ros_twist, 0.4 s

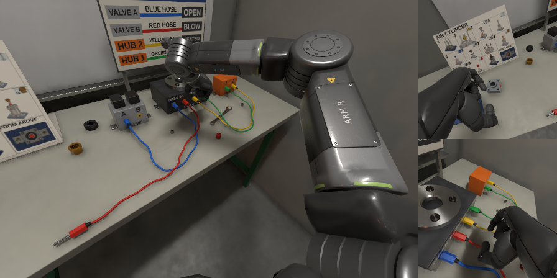R 650 -335 102, 30 3 -95, 12 -99 0, 12, tips 17 28 106, 17 66 108, 7 44 74, -10 40 66, -22 39 59. L 408 301 237, 5 -31 -95, -99 -17 0, 17, tips 17 -25 106, 17 -70 108, 7 -43 74, -10 -40 66, -22 -39 60. Base. Head -33 36. Camera 156 -47 437, 56 -44 -70, -54 -84 10

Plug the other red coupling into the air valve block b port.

right_twist: {linear: {x: -0.105, y: 0.164, z: -0.019}, angular: {x: 0.01, y: -0.01, z: 0.65}}
right_gripper: {position: 0.017}
right_thumb: {thumb_x: 0.000, thumb_y: -0.005, thumb_z: 0.000}
right_index: {index_x: 0.000, index_y: 0.004, index_z: 0.000}
right_middle: {middle_x: 0.000, middle_y: 0.000, middle_z: 0.000}
right_ring: {ring_x: 0.000, ring_y: 0.000, ring_z: 0.000}
right_little: {little_x: 0.000, little_y: 0.000, little_z: 0.000}
left_twist: {linear: {x: -0.001, y: 0.000, z: 0.000}, angular: {x: 0.00, y: 0.00, z: 0.00}}
left_gripper: {position: 0.017}
left_thumb: {thumb_x: 0.000, thumb_y: 0.000, thumb_z: 0.000}
left_index: {index_x: 0.000, index_y: 0.000, index_z: 0.000}
left_middle: {middle_x: 0.000, middle_y: 0.000, middle_z: 0.000}
left_ring: {ring_x: 0.000, ring_y: 0.000, ring_z: 0.000}
left_little: {little_x: 0.000, little_y: 0.000, little_z: 0.000}
cmd_vel: {linear: {x: 0.000, y: 0.000}, angular: {z: 0.000}}
head: {pan: 0.00, tilt: 0.00}
